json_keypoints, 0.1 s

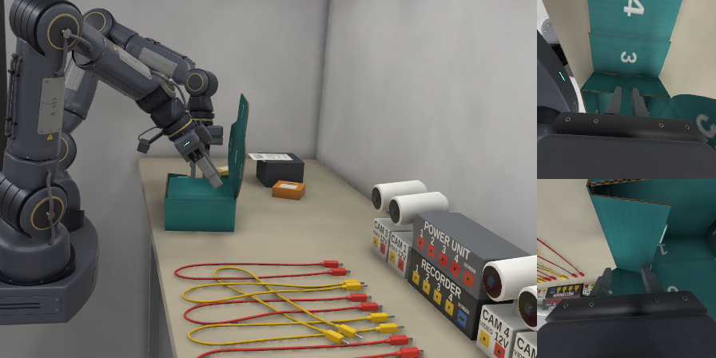R 428 -79 115, 60 -6 -80, 9 100 0, 53. L 417 123 72, -1 -19 -98, 100 -8 1, 18. Base. Camera 234 -1405 466, 22 94 -25, 97 -21 7
{"right": {"points": [356.2, -72.7, 211.1, 424.8, -115.7, 115.3, 431.5, -42.9, 115.4]}, "left": {"points": [417.6, 145.2, 190.4, 435.4, 121.5, 72.6, 397.9, 124.4, 72.3]}, "base": [0.0, 0.0, 0.000]}

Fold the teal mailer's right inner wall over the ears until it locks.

{"right": {"points": [356.2, -80.4, 204.0, 423.6, -130.8, 108.0, 431.8, -43.8, 107.8]}, "left": {"points": [417.7, 145.4, 183.1, 435.5, 122.3, 65.1, 396.4, 125.4, 65.1]}}
